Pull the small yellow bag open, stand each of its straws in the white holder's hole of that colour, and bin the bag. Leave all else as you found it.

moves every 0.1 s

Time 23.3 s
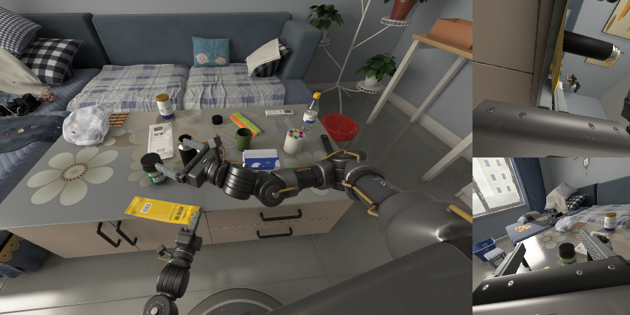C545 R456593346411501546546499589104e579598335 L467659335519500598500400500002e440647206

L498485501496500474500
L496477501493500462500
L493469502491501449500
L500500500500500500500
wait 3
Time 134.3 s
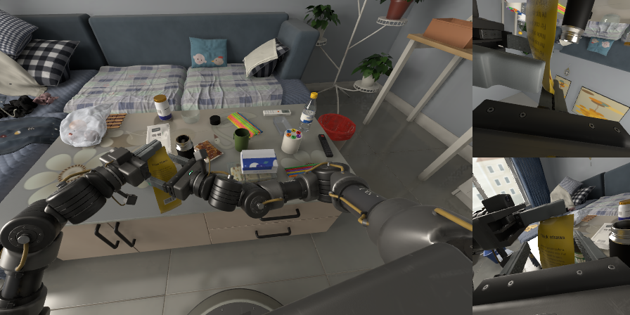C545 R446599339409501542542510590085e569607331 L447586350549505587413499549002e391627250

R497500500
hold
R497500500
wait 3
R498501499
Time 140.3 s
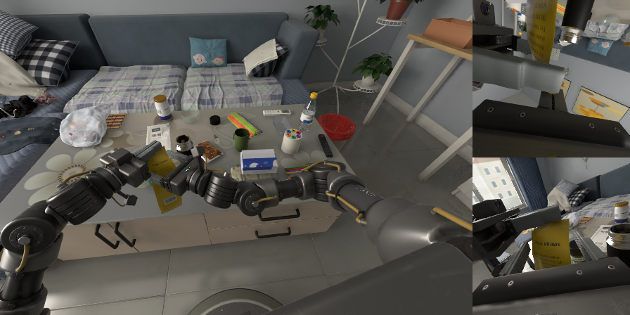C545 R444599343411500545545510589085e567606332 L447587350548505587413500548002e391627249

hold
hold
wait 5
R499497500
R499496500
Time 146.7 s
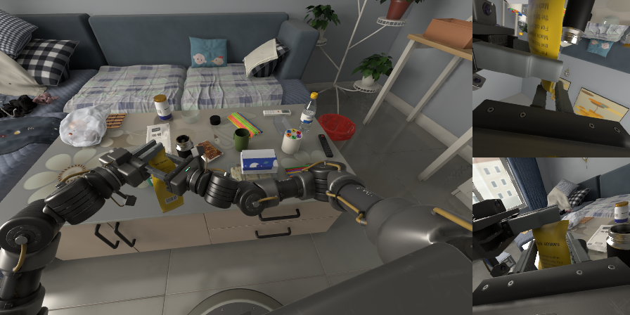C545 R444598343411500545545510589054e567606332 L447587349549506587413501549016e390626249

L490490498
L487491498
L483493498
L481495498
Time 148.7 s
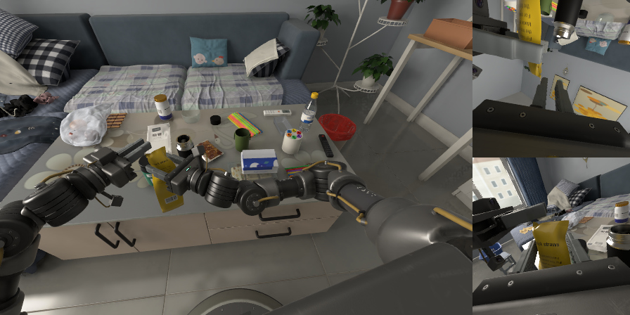C545 R444598343411500545545510589054e568606332 L440584347548505587413500548016e384623246

R500496500
R500496500
R500495500
R500495500
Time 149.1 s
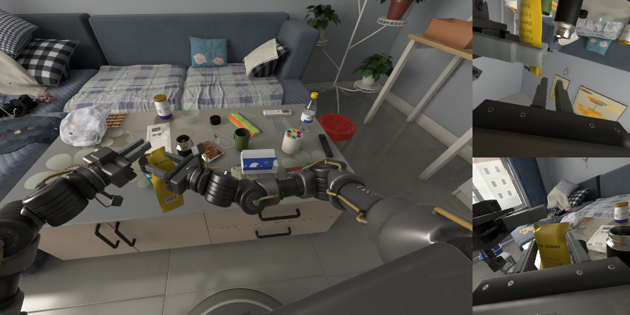C545 R444597343411500545545510589054e568605332 L440584347548505587413500549016e384623246

hold
R499499499 L499500499
hold
hold
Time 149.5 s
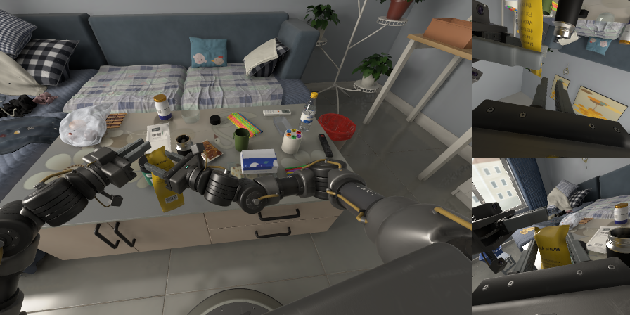C545 R444596343411500545545510589054e567605332 L440584347549505587413500549016e384623246

hold
hold
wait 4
R500502499
R500503499
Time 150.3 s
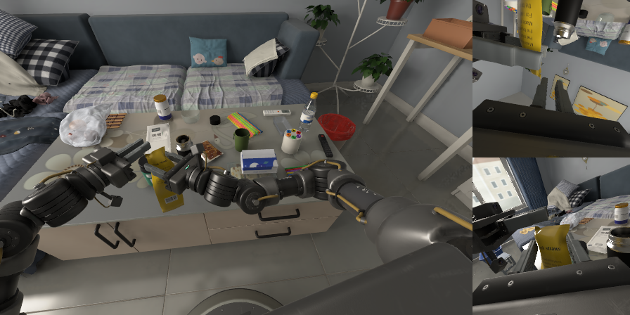C545 R444597343411500545545510589054e567605332 L440584347548505587413500548016e384623246

hold
L500499500
hold
hold
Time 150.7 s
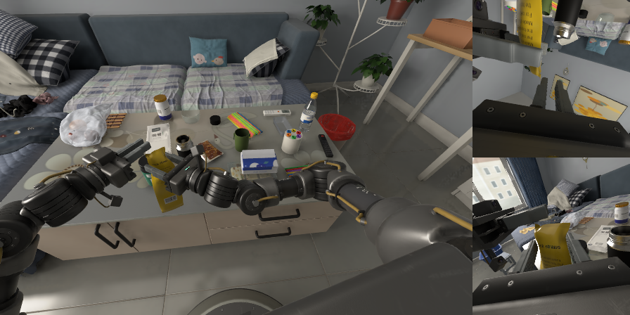C545 R444597343411500545545510589054e567606332 L440584347548505587413500549016e384623246

L499500499500506500500
L497502497501513499500
L493502497501516499500
R500499501 L492503497500516499500
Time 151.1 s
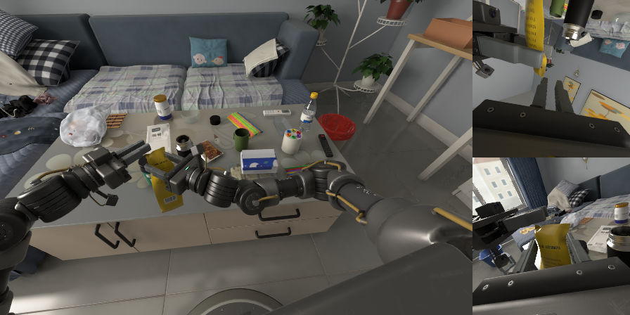C545 R444597343411500545545510589054e567606332 L441585345563503578422500563016e380621246

L488504498500517500500
L482503501500516500500
R499500501 L478503502500517500500
L475503502500522499500
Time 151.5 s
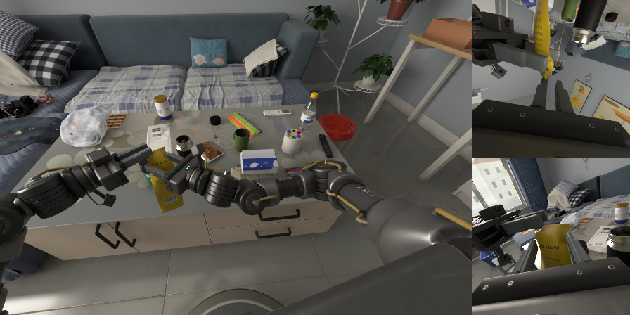C545 R444597343411500545545510589054e567606332 L443586344571504570430499571016e378619247

L472503501500527498500
R498501501 L498501501500500499500
hold
hold
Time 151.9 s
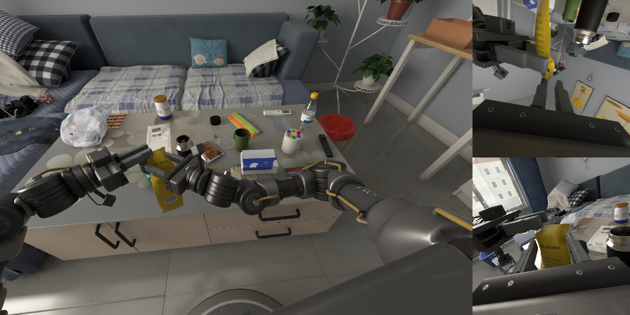C545 R444596343411500545545510589054e567606332 L443586343572504569431499573016e378619247

hold
R498502500 L497500501500498499500
L497500501
L497500500500500499500
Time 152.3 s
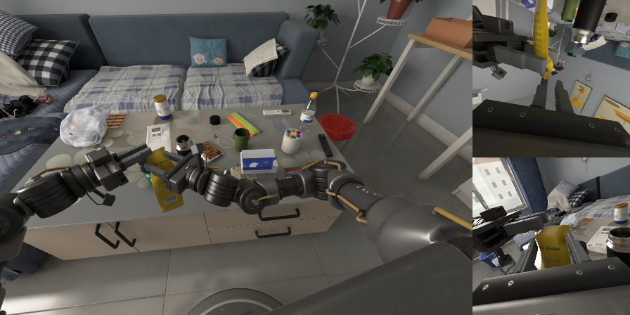C545 R444596343411500545545510589054e567606332 L442586344571504571429499571016e378618246

L496501501
L495502502500501499500
L494502502
L493501502500502499500
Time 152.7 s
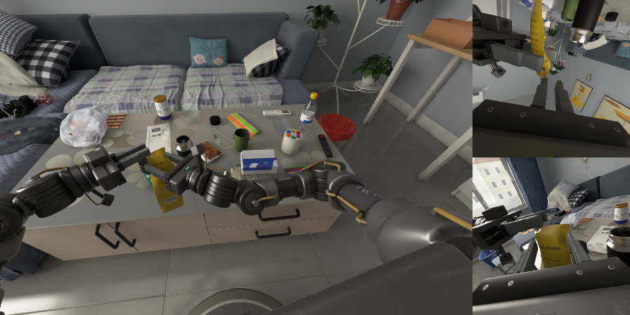C545 R444597343411500545545510589054e567606332 L441586344572503570430499572016e378618246

L491501503
L489500505500502500500
L487500506500501500500
L484500507500501500500
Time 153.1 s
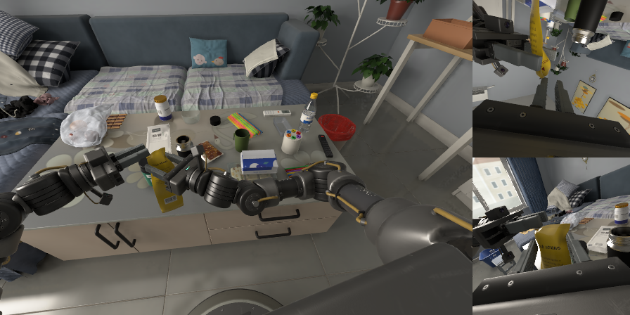C545 R444597343411500545545510589054e567606332 L440587344575502566434499575016e377617247

L481500509500500499500
L481500509500500499500
L479500510
L479501510499499499500
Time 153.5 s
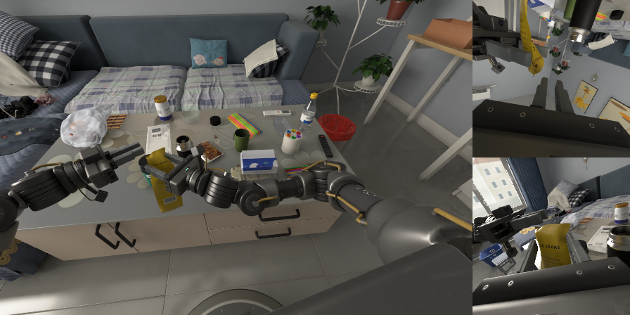C545 R444597343411500545545510589054e566606332 L435586346576501565435499576016e375616247

L485501507499500499500
L488501505500501499500
L490502504500502499500
L492503503
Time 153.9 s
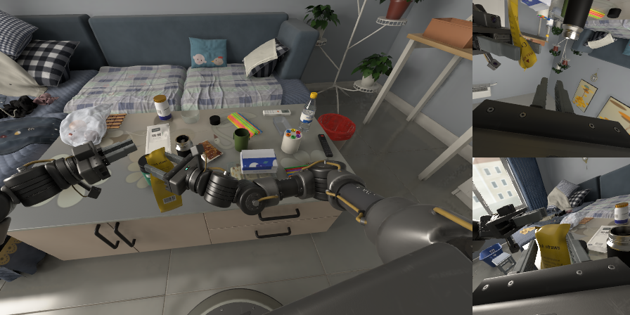C545 R444597343411500545545510589054e566606332 L431585348577500564436500577016e373613248

L493504503499502499500
L493504503500502499500
L493503503500503499500
L493503503
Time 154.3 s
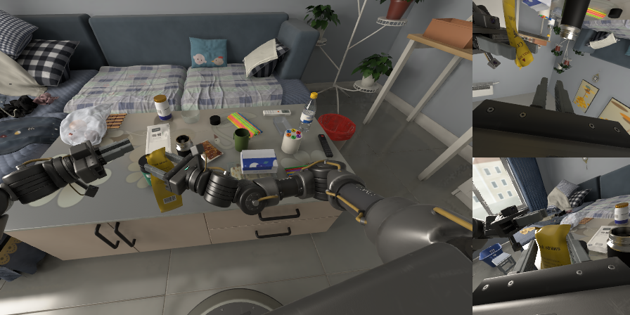C545 R444597343411500545545510589054e567606332 L428586349579500562438500579016e372612248

L493502503500502500500
L494501502
L496501502500501500500
hold
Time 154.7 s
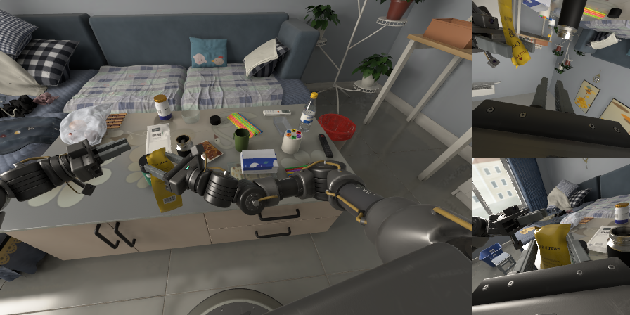C545 R444597343411500545545510589054e567606332 L426587350580499560440500580016e372610249

L500500500
hold
hold
hold
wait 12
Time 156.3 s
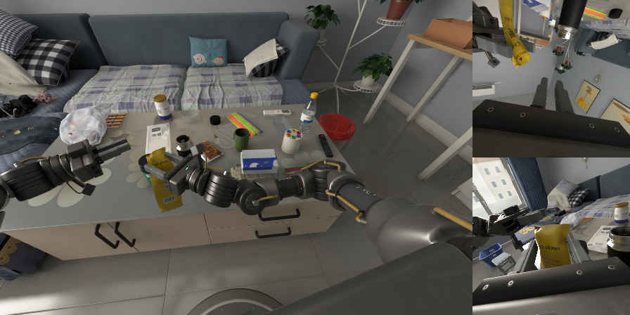C545 R444597343411500545545510589054e567606332 L426587350580499560440500580016e372610249

L500500500501501500500
L501500499503502501500
L501500499505502503500
L501499499506502503500
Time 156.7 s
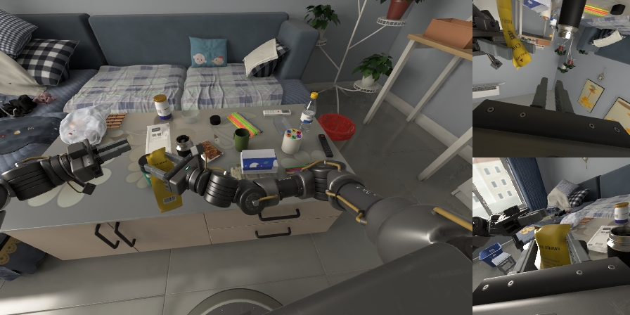C545 R444597343411500545545510589054e567606332 L426587349581499558442495581016e372610250

L501499499508503504500
L501500499509504504500
L501500498509504505500
L501500498509504505500
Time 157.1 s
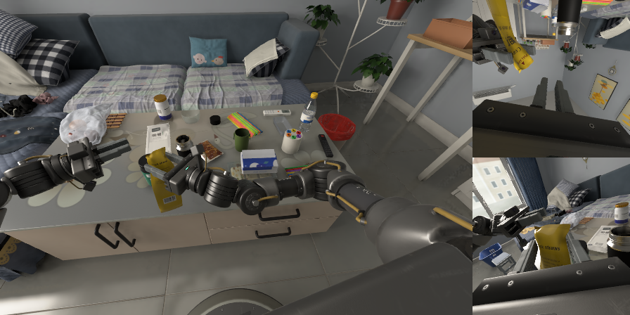C545 R444597343411500545545510589054e567606332 L427587349584497554447481583016e371608251

L501500499509504505500
L501499499509504504500
L500499499510503504500
L500499499510503505500
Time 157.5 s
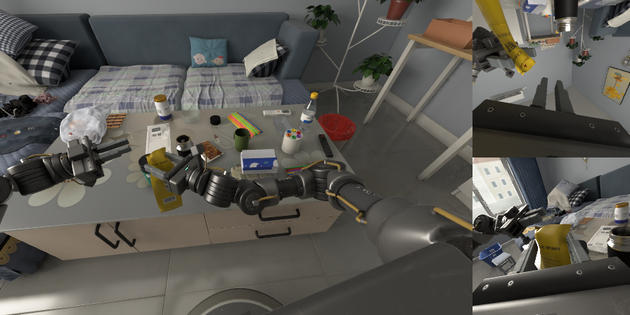C545 R444597343411500545545510589054e567606332 L427587348587495549452467582016e370606252

L501500499509504505500
L501499499509504505500
L501499499509504505500
L501500499509504505500
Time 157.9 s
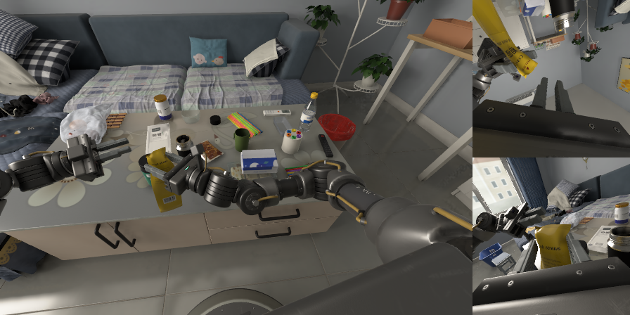C545 R444597343411500545545510589054e567606332 L427586348590495543460454579016e369603254

L501500499510504505500
L502500499510504504500
L502500499509504504500
L502500499509504505500
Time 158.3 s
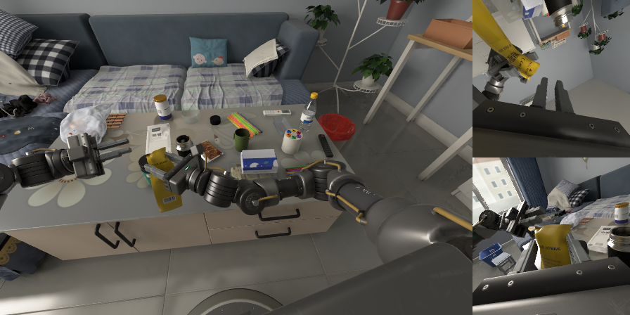C545 R444597343411500545545510589054e567606332 L428586347593496537467441574016e368599257

L501500499509504505500
L501499499509504505500
L501500499509503505500
L501499499509503505500
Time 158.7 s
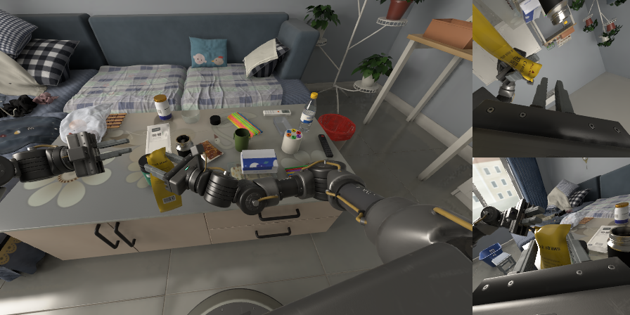C545 R444597343411500545545510589054e567606332 L428586347595498532476429567016e367595259

L501499498509504504500
L502500498509504505500
L502500499509504505500
L502499499509504505500
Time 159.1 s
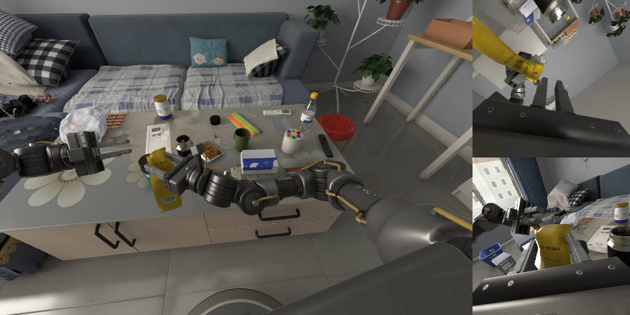C545 R444597343411500545545510589054e567606332 L428586346596500526484420558016e366590261

L501499499510504504500
L502499499510504505500
L502500499509504505500
L502499499509504505500
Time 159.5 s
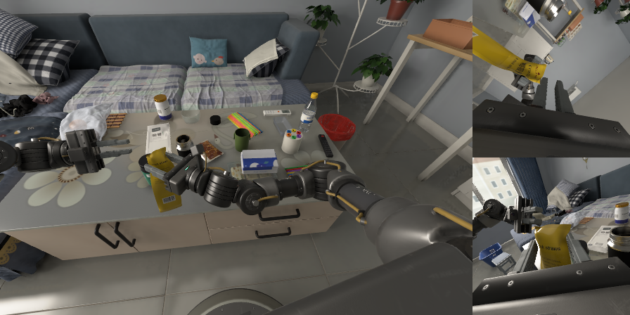C545 R444597343411500545545510589054e567606332 L429586345598503521493412548016e365585264

L502498499509504505500
L502499499509504505500
L502498499510504505500
L502499499510504505500
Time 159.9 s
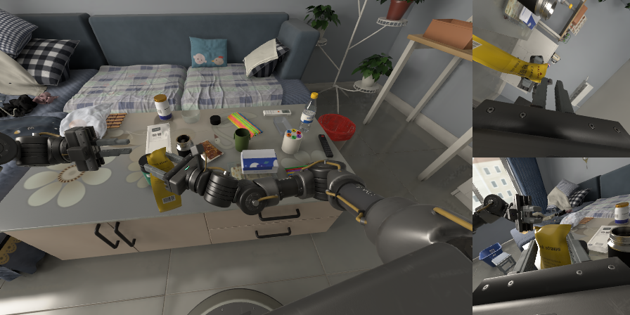C545 R444597343411500545545510589054e567606332 L429586345598507516501406535016e365580266

L502499498509504505500
L502499499509504505500
L503499499509504505500
L503499499509504505500
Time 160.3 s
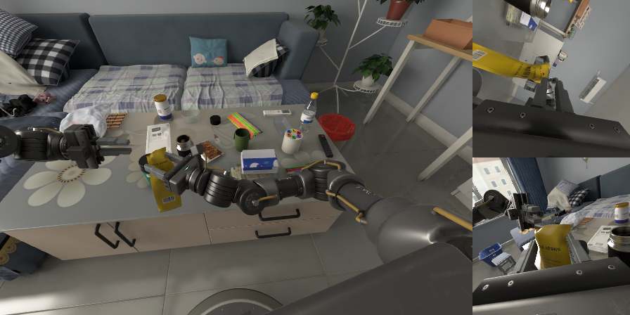C545 R444597343411500545545510589054e568606332 L430586344599512512509403523016e364575269

L503499498509504505500
L503499498510504505500
L502500498510503505500
L502499499509503504500
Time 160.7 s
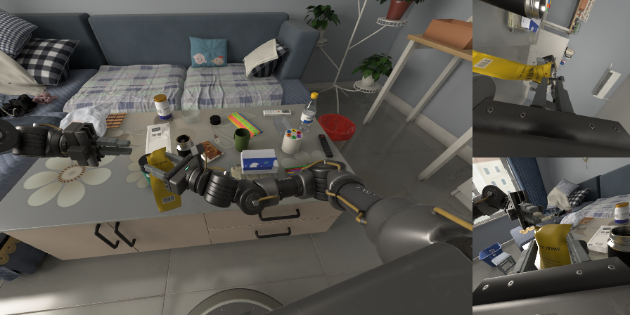C545 R444597343411500545545510589054e568606332 L430586344598517509516402509016e364571270

L502498499508503504500
L503497499507503504500
L503498499506503503500
L503499499504502502500
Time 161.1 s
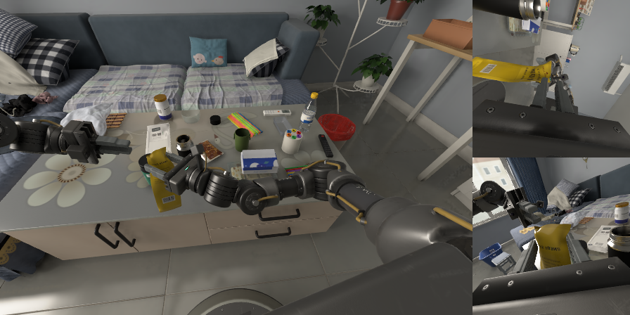C545 R444597343411500545545510589054e568606332 L430585343598521507521402499016e364567271

L502500500502501501500
hold
hold
hold
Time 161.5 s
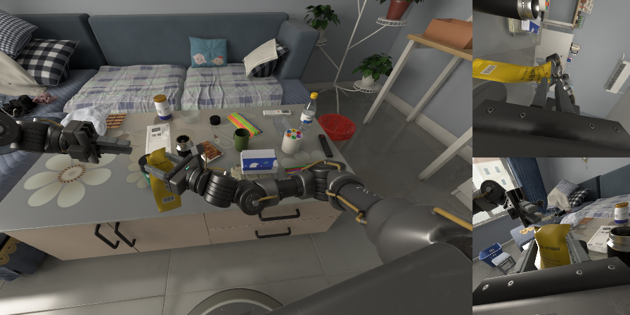C545 R444597343411500545545510589054e567606332 L430585343598521507521402497016e364566271

hold
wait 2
R500500500500500500489
hold
hold
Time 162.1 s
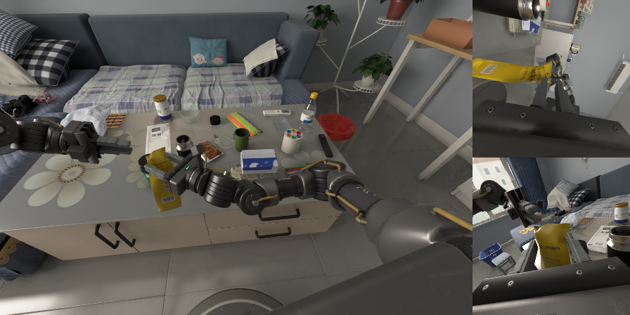C545 R444597343411500545545510589053e567606332 L430586343598521507521402498016e364566271

hold
hold
hold
hold
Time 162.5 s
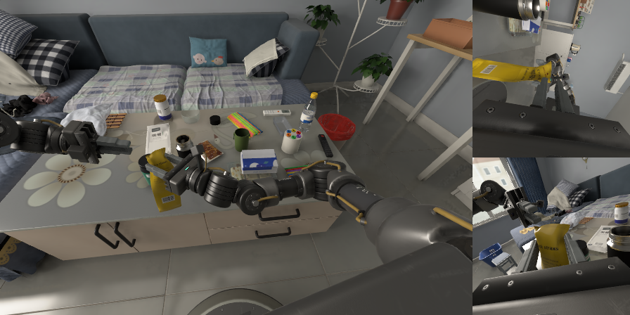C545 R444597343411500545545510589047e567606332 L430586343598521507521402498016e364566271

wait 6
R500499500
R500498500
hold
hold
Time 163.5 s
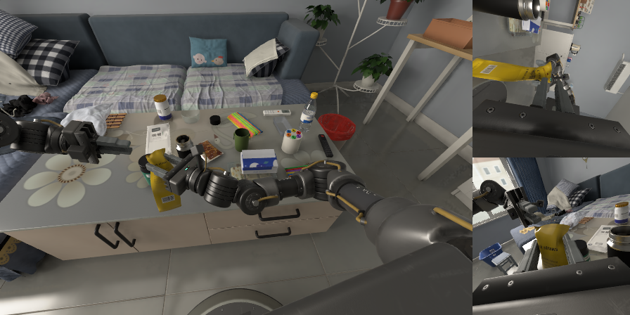C545 R444597343411501545545510589043e567606332 L430586343598521507521402498016e364566271

L500499500501501502500
L501498500501501503500
L502497500502502504500
L503496501503503505500
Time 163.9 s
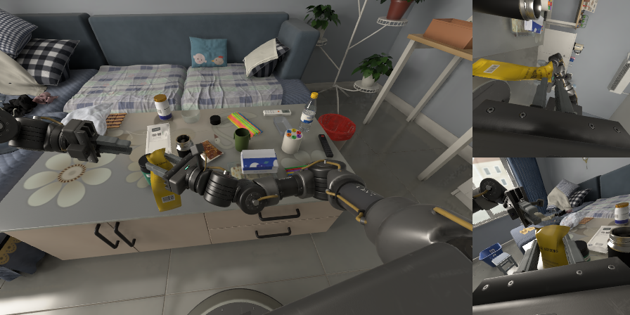C545 R444597343411500545545510589043e567606332 L430586343597524506524403497016e364564272

L504496501504504506500
L505496501504505507500
R502500500 L507495502504505507500
R503500500 L507495502502504505500
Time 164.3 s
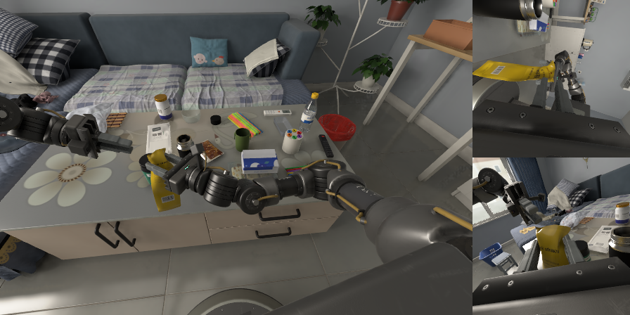C545 R444597343411501545545510589043e568606332 L432585344594533501533406490016e367558275

L507494502502502503500
hold
R504500501
hold
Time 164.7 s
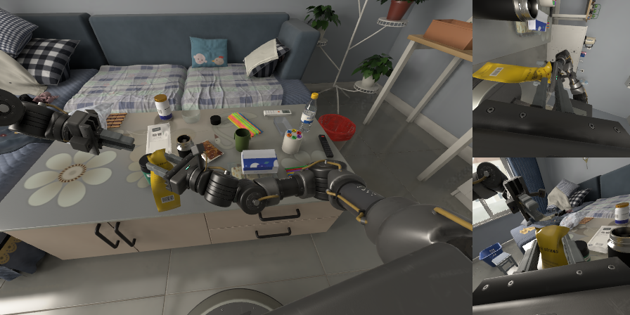C545 R445597343411500545545510589043e568606332 L433584344594534500534407488016e368555277

R502500500 L500502499
hold
R501499500500500500494 L502499500500500500500
R501499500 L502498501501501501500
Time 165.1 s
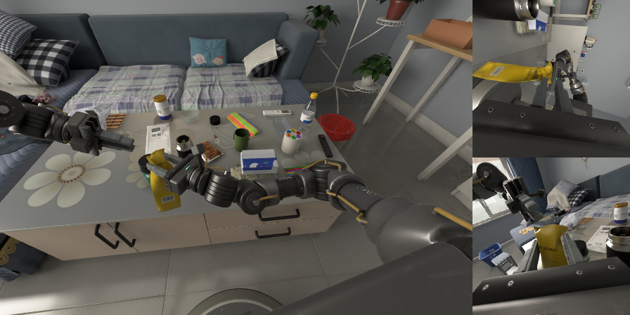C545 R444597343411501545545510589043e568606332 L433584344594534500534407488016e367556277

L502498501501501502500
L502498501502502504500
R500499500 L503497501502503505500
L504494501503503505500
